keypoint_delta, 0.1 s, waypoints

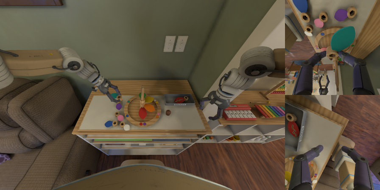R 352 460 273, 0 100 0, 36 0 -93, 50, tips 0 -34 146, 0 33 147. L -147 456 379, 50 87 1, -1 0 100, 25, tips 0 21 146, 0 -21 146. Base. Head 0 49. Camera 635, 0 75 66, 100 0 0

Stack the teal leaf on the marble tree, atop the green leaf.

R500500500497499504500500496t500500500i500500500 L591408511499501484499501513t500484494i500523491 E504497
